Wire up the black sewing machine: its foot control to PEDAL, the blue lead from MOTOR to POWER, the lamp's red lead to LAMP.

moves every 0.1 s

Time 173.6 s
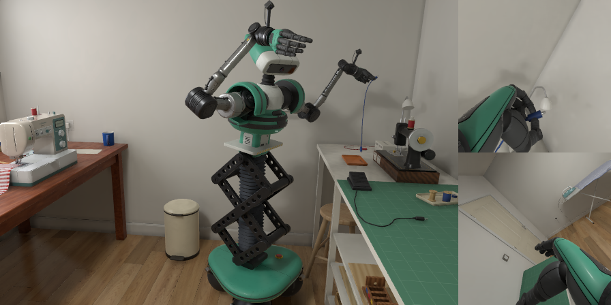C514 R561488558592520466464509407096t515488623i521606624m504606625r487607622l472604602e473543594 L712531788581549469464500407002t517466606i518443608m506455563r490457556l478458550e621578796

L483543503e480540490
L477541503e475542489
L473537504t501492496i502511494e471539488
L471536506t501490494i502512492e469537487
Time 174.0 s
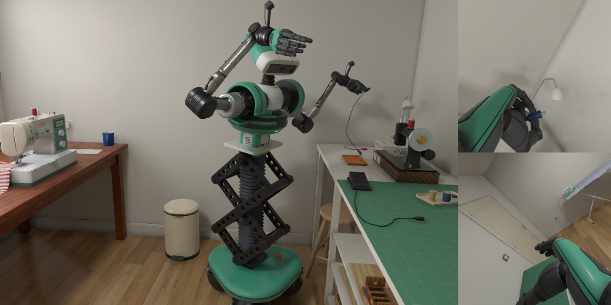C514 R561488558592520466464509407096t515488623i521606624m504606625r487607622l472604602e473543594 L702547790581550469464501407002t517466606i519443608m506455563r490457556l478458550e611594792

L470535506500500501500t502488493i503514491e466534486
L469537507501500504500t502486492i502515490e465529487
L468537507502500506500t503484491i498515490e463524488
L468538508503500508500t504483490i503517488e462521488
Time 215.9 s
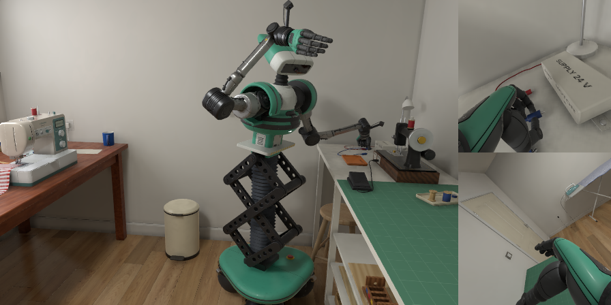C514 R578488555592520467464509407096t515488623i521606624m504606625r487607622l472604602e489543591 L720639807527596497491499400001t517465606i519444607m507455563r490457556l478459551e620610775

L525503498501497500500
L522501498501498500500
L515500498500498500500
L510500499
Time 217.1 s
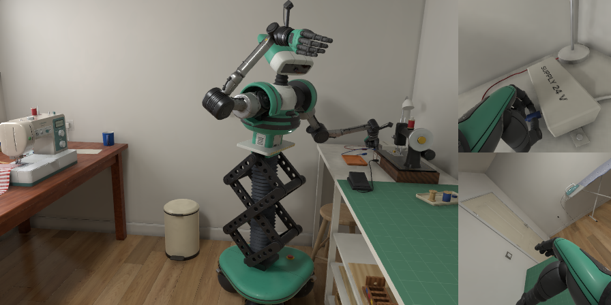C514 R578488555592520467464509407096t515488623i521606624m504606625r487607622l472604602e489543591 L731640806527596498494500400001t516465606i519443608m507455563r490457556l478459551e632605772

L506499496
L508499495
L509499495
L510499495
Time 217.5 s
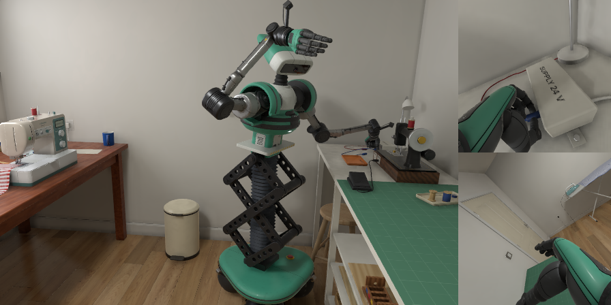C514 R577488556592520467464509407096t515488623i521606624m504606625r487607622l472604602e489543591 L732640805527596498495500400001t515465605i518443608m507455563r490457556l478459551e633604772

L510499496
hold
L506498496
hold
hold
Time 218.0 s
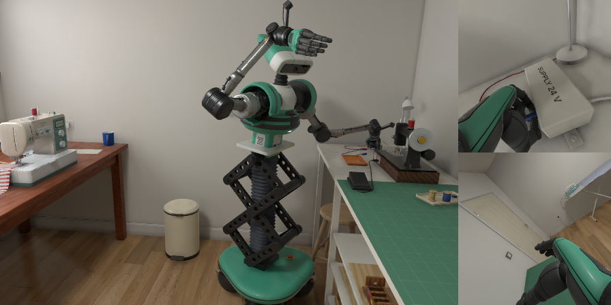C514 R577488556592520467464509407096t515488623i521606624m504606625r487607622l472604602e489543591 L733641805527596498495500400001t515464605i518443608m507455563r490457556l478459551e634604771

hold
L503498497
L500498499
L498498499
L497498499
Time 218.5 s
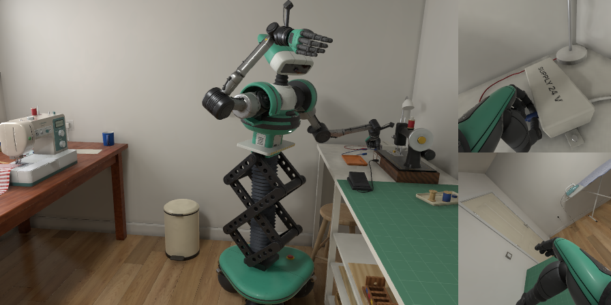C514 R578488555592520466464509407096t515488623i521606624m504606625r487607622l472604602e489543591 L733641805527596498495500400001t516465606i518443608m507455563r490457556l478459551e633604771

L497498499
hold
hold
hold
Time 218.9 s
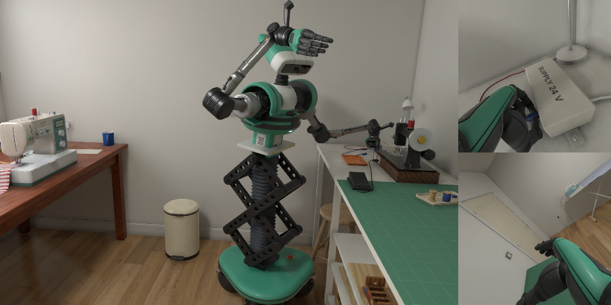C514 R578488555592520466464509407096t515488623i521606624m504606625r487607622l472604602e489543591 L732641805527596498494500400001t517465606i518443608m507455563r490457556l478459551e633604772

L500498499t501490495i502511494
L501498500t499500500i500501500
L501498500t500501500i500499500
Lt500502499i500499499
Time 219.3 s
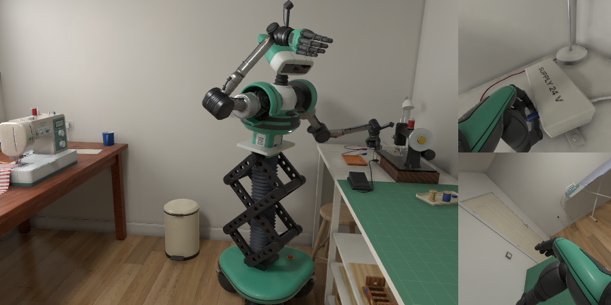C514 R578488555592520467464509407096t515488623i521606624m504606625r487607622l472604602e489543591 L732640805527596498494500400004t517466606i518441609m507455563r490457556l478459551e633604772

Lt501502500i500499499
L500498500t501503500i500498499
L496493500t500508500i499491499m500501504r500500503l500501501
L492488500t499509500i499489500m500501506r500501504l501502505
L486482499t499506500i499492500m500500506r500502507l500501504
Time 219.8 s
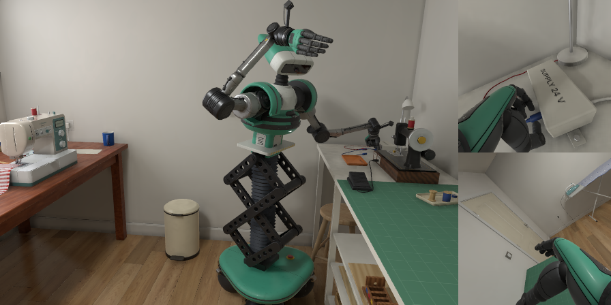C514 R578488555592520467464509407096t515488623i521606624m504606625r487607622l472604602e489543591 L731638805527596498494500400015t517475606i517433608m507456567r490458559l478460553e632605772

L480480497500497499500m500500506l500501502e487506506
L473485490500488498500m500501505r500500503l500500502e486510499
L468494483500477497500r500500502e489513488
L464501476500471496500r500500502e491515480
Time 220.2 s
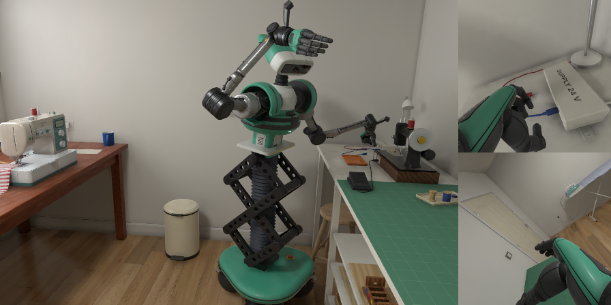C514 R578488555592520467464509407096t515488623i521606624m504606625r487607622l472604602e489543591 L721632802530595503509500400019t517477606i517430608m507457573r490459564l478460557e627608772

L464504475501470496500m499500501l500500502
L470509480501475497500r500501501
L479513486500483498500
L489516493l501500501
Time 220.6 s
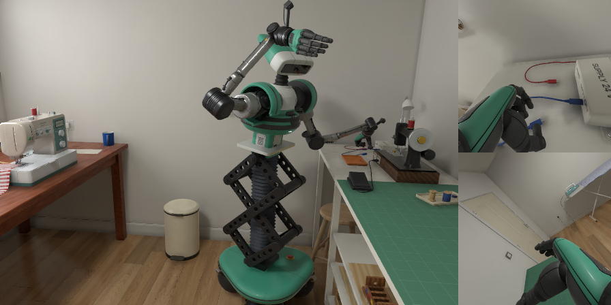C514 R578488555592520467464509407096t515488623i521606624m504606625r487607622l472604602e489543591 L710635794532594515542500409019t517477606i517430608m506457574r490460566l478460558e623614764

L496516497500497500500
L500511500500499501500
hold
hold
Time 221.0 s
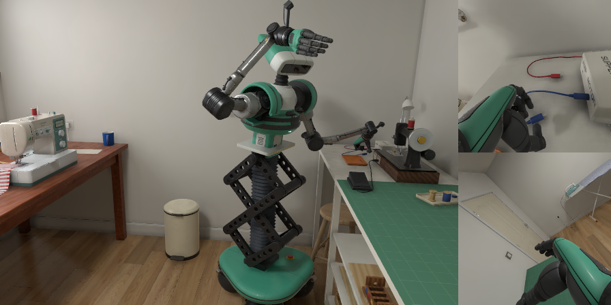C514 R578488555592520467464509407096t515488623i521606624m504606625r487607622l472604602e489543591 L709639794531594515544500410019t517477606i517430608m506457574r490460566l479460559e622614762

hold
L500500500
L501502501
L501504502
L501505502
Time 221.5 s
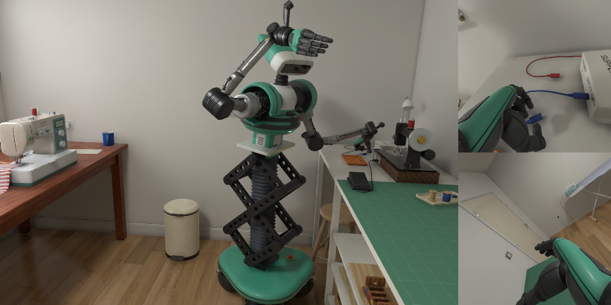C514 R578488555592520467464509407096t515488623i521606624m504606625r487607622l472604602e489543591 L709640794531594515544500410019t517477606i517430608m506457574r490460566l479460559e622614762

L500505502
L500505501
L500505501
L500505500
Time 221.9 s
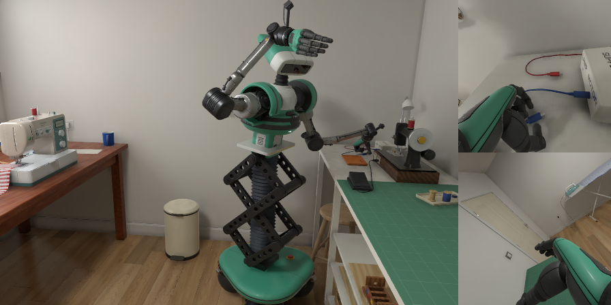C514 R578488555592520467464509407096t515488623i521606624m504606625r487607622l472604602e489543591 L709642794531594515544500410019t517477606i517430608m506457574r490460566l479460559e622615762

L500505500
L500505500
L500505500
L500505500
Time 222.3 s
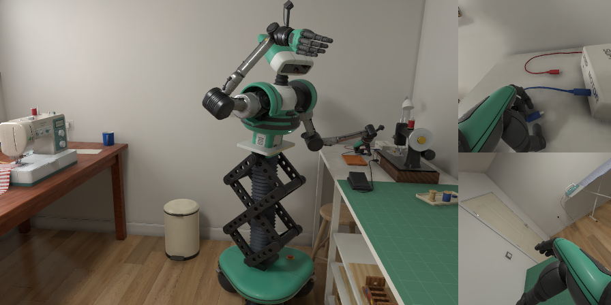C514 R578488555592520467464509407096t515488623i521606624m504606625r487607622l472604602e489543591 L709645794531594515544500410019t517477606i517430608m506457574r490460566l479460559e622615762

L500505500
L500505500
L500500500m501500501
hold
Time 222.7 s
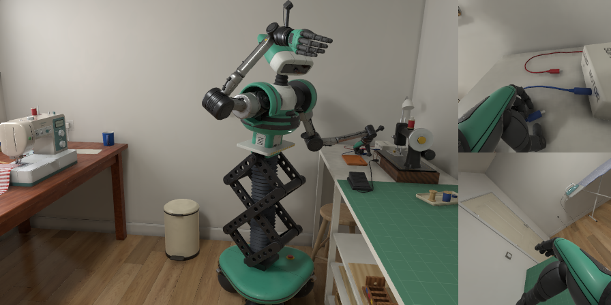C514 R578488555592520467464509407096t515488623i521606624m504606625r487607622l472604602e489543591 L709645794531594515544500410019t517477606i517430607m506457574r490460566l479460559e621615761

Lt500499501
hold
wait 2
L499500500t500496500i500504500
Lt500495500i500505500
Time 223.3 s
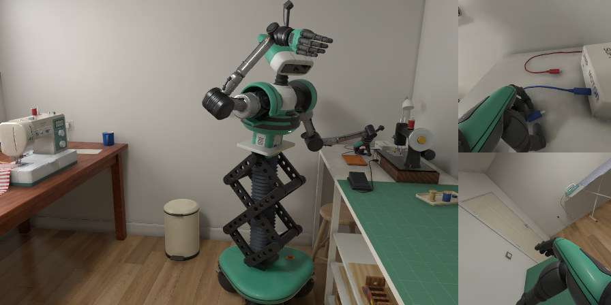C514 R578488555592520467464509407096t515488623i521606624m504606625r487607622l472604602e489543591 L709645794531594515544500410017t517475607i517430608m507457574r490460566l479460559e621615761

hold
Lt500498500i500505500
Lt500499500i500505500
Lt500498500i500505500
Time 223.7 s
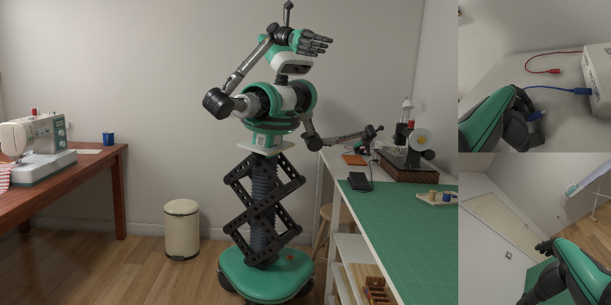C514 R578488555592520467464509407096t515488623i521606624m504606625r487607622l472604602e489543591 L709645794531594515544500410010t517471607i518437608m507457574r490460566l479460559e621615761

Lt500497500i501505500
Lt500496500i501505500
Li501505500
Lt500499500i500501500
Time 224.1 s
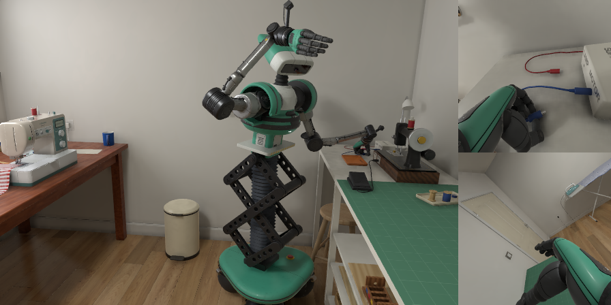C514 R578488555592520467464509407096t515488623i521606624m504606625r487607622l472604602e489543591 L709645794531594515544500410004t517468607i519442608m507457574r490460566l479460559e621615761

Lt501494496i501507496m499500498r500500499l500500499
Lt502486492i503513491m500500497r500500497l500500497
Lt502484491i503515490m500500497
Lt501489495i502511494m500500497r500500497l501500498
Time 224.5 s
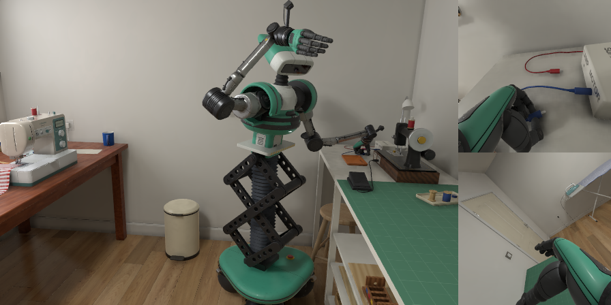C514 R578488555592520467464509407096t515488623i521606624m504606625r487607622l472604602e489543591 L709645794531594515544500410001t518466605i519444607m507457572r490460563l479460557e621615761

Lt500494497i501507496m500500497r500500497l501499498
L499496499m500500497l501499498
L498491498500501500500m500500497r500500497l500500498
L496482496500502500500m500500497l500500498
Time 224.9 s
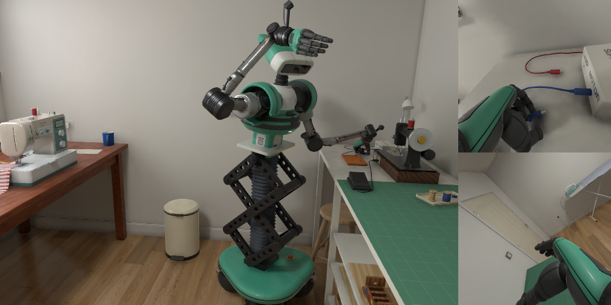C514 R578488555592520467464509407096t515488623i521606624m504606625r487607622l472604602e489543591 L708643794531594515544500410001t518466606i518443607m507457568r490460560l479460554e621615762

L494472492500504500500m500500497r500499497l500500498
L490468485500507500500
L486473476500511501500t501493496i502509495m500499497l500499498
L482482469500516501500t501491495i502511494r499499499e479506505
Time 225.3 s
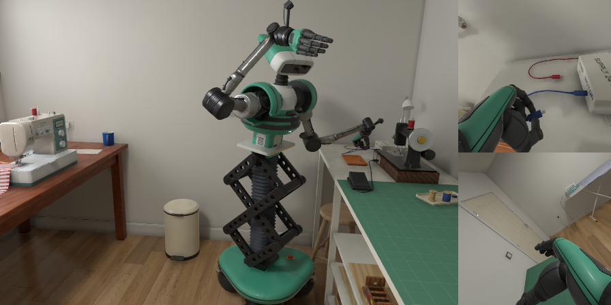C514 R578488555592520467464509407096t515488623i521606624m504606625r487607622l472604602e489543591 L705632788532594512535500406001t518466606i519443607m507456564r491459557l479459552e618616762

L480491464500519501500t501489494i503513492e474506506
L480499462500521501500t501487493i503514491m500499499r499499499
L481504461500522502500t502485492i504516490r500498499
L485511463499520502500t502483490i504517488
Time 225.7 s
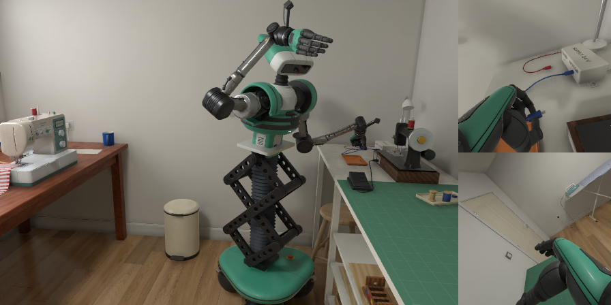C514 R578488555592520466464509407096t515488623i521606624m504606625r487607622l472604602e489543591 L697630773533594503508501400002t518466606i519443607m507455563r490458556l478459551e607618764

L491518466499515501500
L497521473500510500500i504518489
L500518481500507500500t501487494i503514493m500500499r500499499l500499499
L500511490500504500500t501492496i502510495e496500503
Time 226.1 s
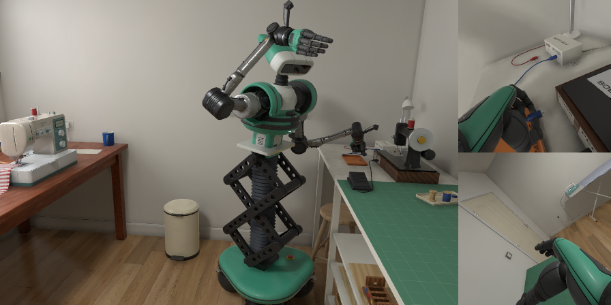C514 R578488555592520467464509407096t515488623i521606624m504606625r487607622l472604602e489543591 L695638761532595498491501400002t518466606i519444608m507455562r490457556l478458551e601620763

L500505496t501492496e499499503
L500501500
Lm500500501l500500501
hold
hold
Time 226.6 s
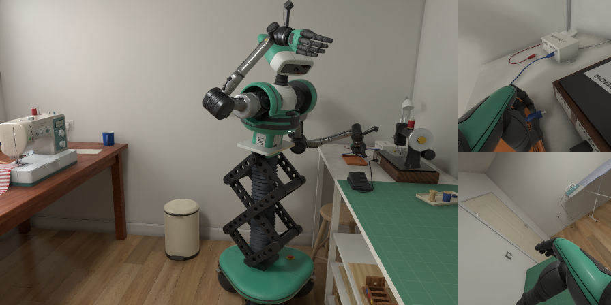C514 R578488555592520467464509407096t515488623i521606624m504606625r487607622l472604602e489543591 L695639760532595497490500401002t517466606i519443608m507455562r490456555l478458551e600619764

L508501500500499500500
L515502499500497500500
L518502499500497500500
L516502498500497500500
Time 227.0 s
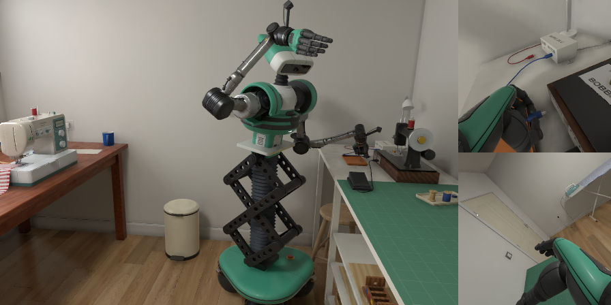C514 R578488555592520467464509407096t515488623i521606624m504606625r487607622l472604602e489543591 L700640760532595498492500400002t517466606i519443608m507455562r490456555l478458551e605619762

L513501499
L511500499
L509500499
L508500498
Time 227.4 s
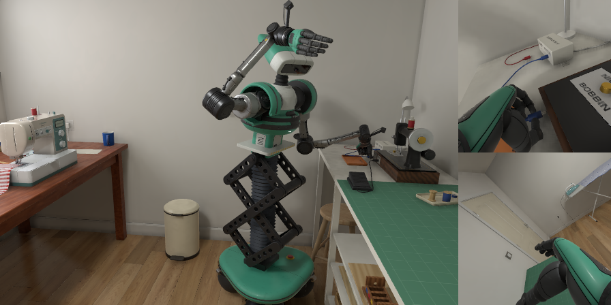C514 R578488555592520467464509407096t515488623i521606624m504606625r487607622l472604602e489543591 L705640760532595498494500400002t517466606i519443608m507455562r490456555l478458551e609619760

L505500499
L503499500t502490495i502511493
Lt502488494i502513492
Lt502486493i503515491
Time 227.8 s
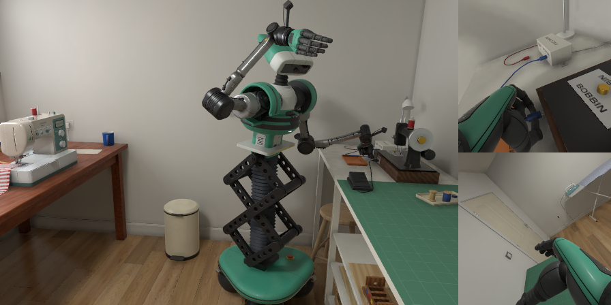C514 R578488555592520467464509407096t515488623i521606624m504606625r487607622l472604602e489543591 L705640760532595498494500400002t517466606i519443608m507455562r490456555l478458551e610619760

Lt503484491i503516489
Lt503482490i502518488
Lt504481488i504519486
L503500498
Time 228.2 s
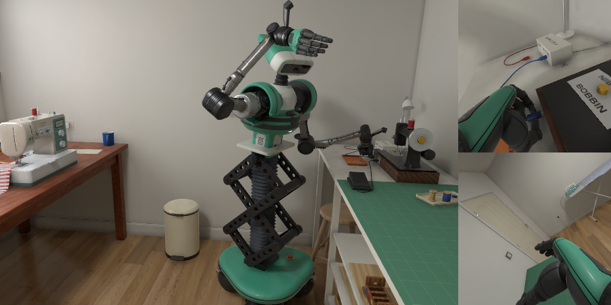C514 R578488555592520467464509407096t515488623i521606624m504606625r487607622l472604602e489543591 L706640760532595498494500400002t516466606i519444608m507455562r490456555l478458551e610619760

L506500497t504481489
L508499497
L509499496
L510500496
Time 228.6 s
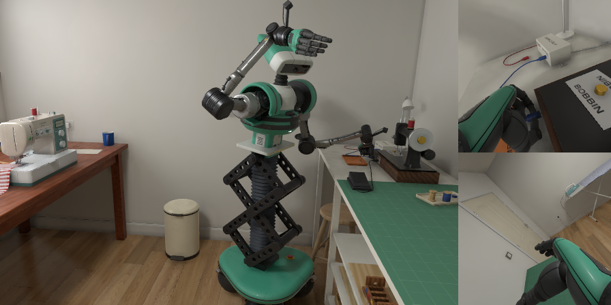C514 R577488555592520467464509407096t515488623i521606624m504606625r487607622l472604602e489543591 L707640759532595498495500400001t516465606i519443608m507455562r490456555l478458551e612619759

L510500497
L508500497
hold
hold
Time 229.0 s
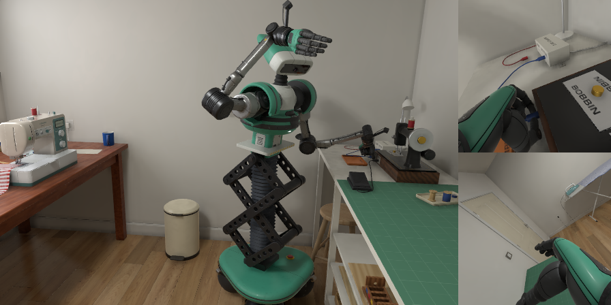C514 R577488556592520467464509407096t515488623i521606624m504606625r487607622l472604602e489543591 L708641759532595499495500400001t516465605i519443608m507455562r490456555l478458551e613619758

hold
hold
L503499498
L500499499
L498500500
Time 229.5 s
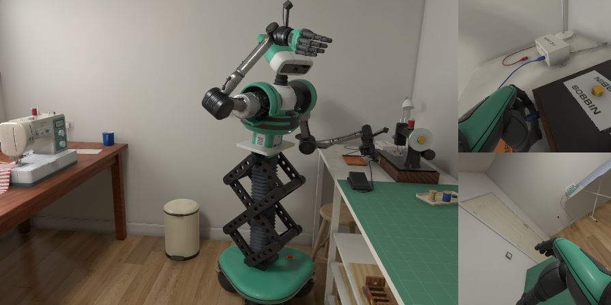C514 R577488555592520466464509407096t515488623i521606624m504606625r487607622l472604602e489543591 L707640759533595498494500400001t516465606i519443608m507455562r490456555l478458551e612619759

L497500500
L497499500
hold
Lt502481488i504519487
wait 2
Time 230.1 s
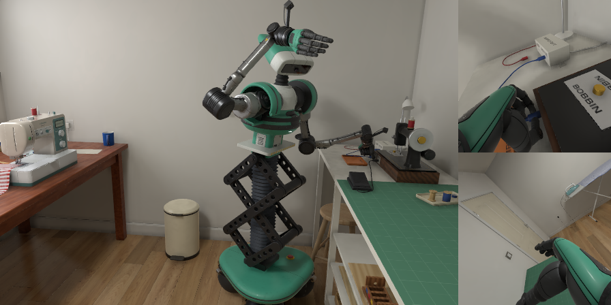C514 R578488555592520466464509407096t515488623i521606624m504606625r487607622l472604602e489543591 L707641759532595498494500400002t518465606i519444608m507455562r490456555l478458551e611619759

L500499500t501490495i502511495
L501499500t500501500i500501500
Li499499500
Lt500502500
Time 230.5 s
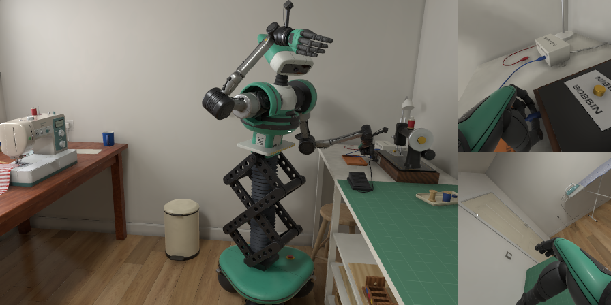C514 R578488555592520467464509407096t515488623i521606624m504606625r487607622l472604602e489543591 L707640759532595498494500400004t517467607i519442609m507455562r490456555l478458551e612619759

Lt500502500i499499499
L500498500t500503499i500498499
L496493500t500508499i499490499m500501504r500502504l501502502e500499505
L492487502t500509501i499487499m500502507r500501503l500501502
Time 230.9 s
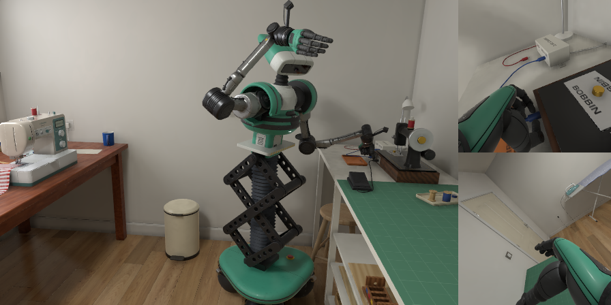C514 R578488555592520467464509407096t515488623i521606624m504606625r487607622l472604602e489543591 L707639759532595498494500400010t517471606i518438608m507455563r490457556l478458551e612619759

L488482507t500505501i499492500m500502507r500502506l500501504
L487478514m500500506r500501503l500501503
L491484530500501500500m500500505l501502505
L498493546500501499500r500502504l501501504
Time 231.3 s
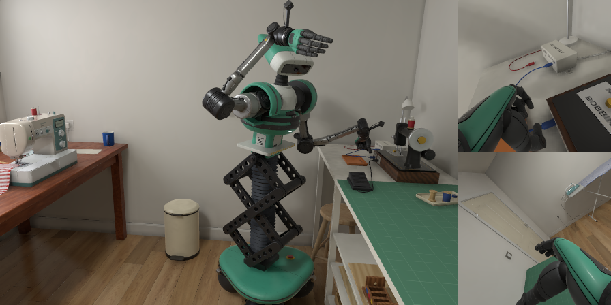C514 R578488555592520467464509407096t515488623i521606624m504606625r487607622l472604602e489543591 L702632765533595498493500400018t517476607i517430608m507457572r490459561l478460556e609618763

L504500558500502499500l501501503e488494523
L508501562e492492523
L513501563500501498500r500500502l500500501e498491521
L517501562500501498500r500499501e504490518
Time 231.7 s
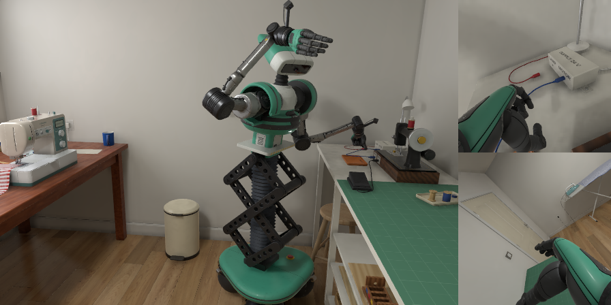C514 R578488555592520467464509407096t515488623i521606624m504606625r487607622l472604602e489543591 L705632789534594497491500400018t517476607i517430608m507457574r490461565l479461559e606615772

L522501560501502498500e511489518
L525500559501502498500e517487517
L526501557e520486516
L525501554500501498500e521484515
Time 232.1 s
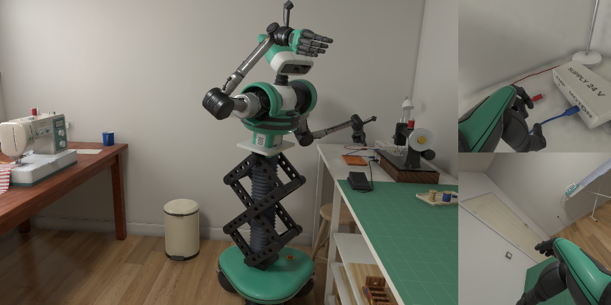C514 R578488555592520467464509407096t515488623i521606624m504606625r487607622l472604602e489543591 L714633813536593496489500401018t517476607i517430608m507457574r490460566l478461559e612610779

L521506544500501498500
L515511533
L508515518
L503515506
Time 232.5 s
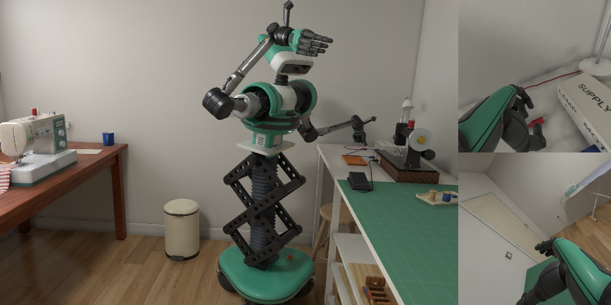C514 R578488555592520467464509407096t515488623i521606624m504606625r487607622l472604602e489543591 L720636827537593495488499401018t517476607i517430608m507457574r490460566l478461559e618606782

L501511500
L500505499
hold
hold
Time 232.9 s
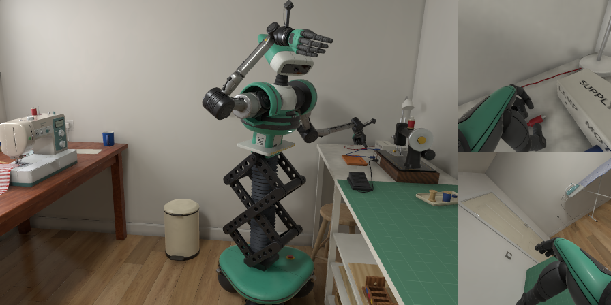C514 R578488555592520467464509407096t515488623i521606624m504606625r487607622l472604602e489543591 L720639827537593495488500401018t517476607i517430608m507457574r490460566l478461559e617607782

hold
L500501500
L500503500
L499505500500499500500
L499506500500498500500
